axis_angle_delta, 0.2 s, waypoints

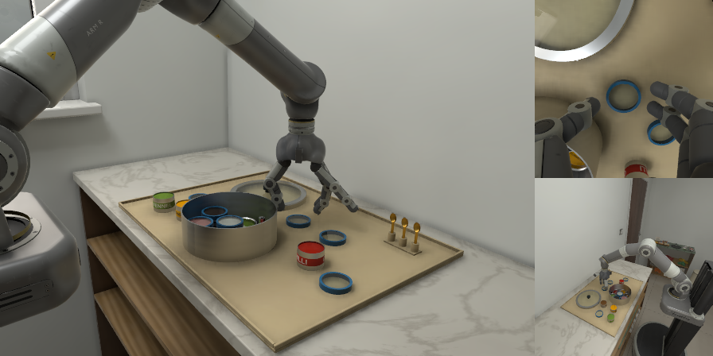R 693 52 916, 1 0 -100, 67 -74 1, 67, tips 0 -46 176, 30 44 178, 0 44 178, -30 125 157. Base. Camera 25 -630 1300, 61 73 -32, 77 -64 1

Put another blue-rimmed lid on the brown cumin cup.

position: 0.0 0.0 -0.1; rotation: -0.01 -0.87 -0.50 0.2; gripper: 6.7; thumb: 0.0 0.0 0.0; index: 0.0 0.0 0.0; middle: 0.0 0.0 0.0; ring: 0.0 0.1 0.0
base: 0.0 0.0 0.0
